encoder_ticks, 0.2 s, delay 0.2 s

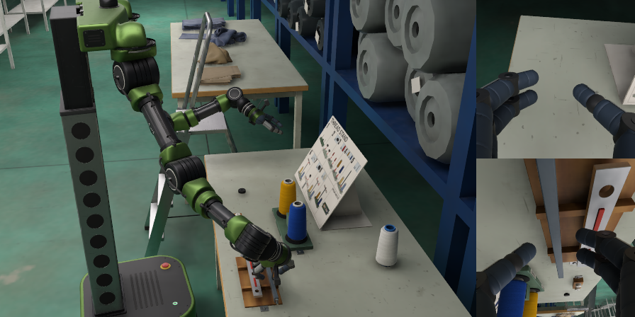R joints 70 43 44 49 -90 128, 380 -710 802, 8 50 -86, -99 15 0, 41, tips 0 -29 145, 12 29 147, -12 29 147. L joints 0 12 98 54 -73 57, 695 113 889, 80 -18 -57, -22 -98 0, 36, tips 0 27 146, 12 -26 146, -12 -26 147. Torso joints 555. Base. Camera -45 -1921 1802, 24 87 -44, 96 -27 -2
2849,2540,2548,2604,1023,3509,41,0,-29,145,12,29,147,-12,29,147,2054,2184,3158,2661,1220,2692,36,0,27,146,12,-26,146,-12,-26,147,555,0,0,2048

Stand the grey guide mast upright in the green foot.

2847,2534,2551,2604,1028,3506,26,0,-22,145,12,22,146,-12,22,146,2054,2184,3158,2661,1220,2692,36,0,27,145,12,-26,146,-12,-26,147,555,0,0,2048
